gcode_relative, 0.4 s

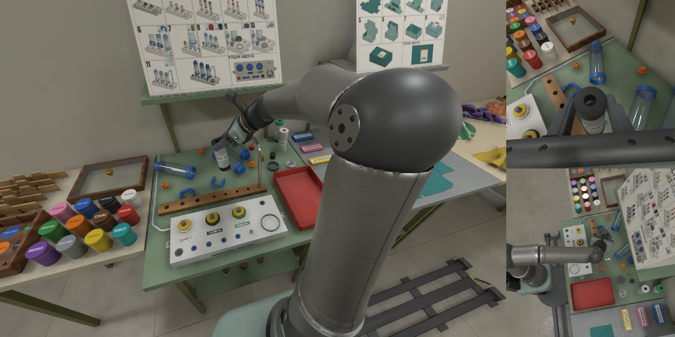R 546 90 223, 36 65 -67, 88 -48 0, 42. Base. Camera 12 127 603, 70 -20 -69, -28 -96 0

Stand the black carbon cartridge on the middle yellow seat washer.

G91 G1 X-101.8 Y45.1 Z-14.5 A3.5 B-1.5 C24.1 S36.2
